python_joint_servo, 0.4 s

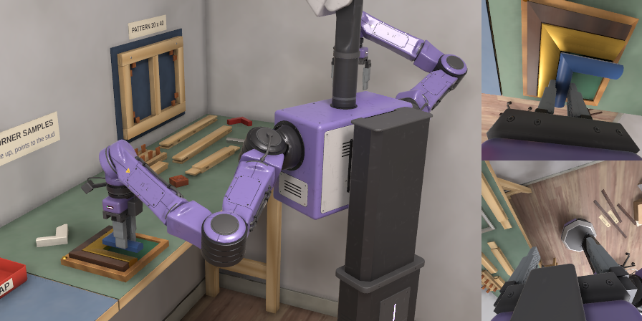R joints 160 76 53 114 56 150 -139, 370 -356 282, 0 0 -100, -90 -43 0, 94. L joints 118 135 77 126 -49 -137 -108, 223 546 57, 0 0 -100, 48 -88 0, 25. Torso joints 728. Base. Camera -996 1087 761, 75 -55 -36, -59 -81 0
right.servo_j([2.801, 1.330, 0.933, 1.987, 0.970, 2.622, -2.425])
right.gripper.move(0.094)
left.servo_j([2.056, 2.360, 1.352, 2.206, -0.863, -2.394, -1.882])
left.gripper.move(0.025)
torso.move(0.728)
base.move(0.000, 0.000, 0.000)

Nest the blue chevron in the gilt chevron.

left.servo_j([2.092, 2.384, 1.290, 2.210, -0.935, -2.368, -1.907])
left.gripper.move(0.014)
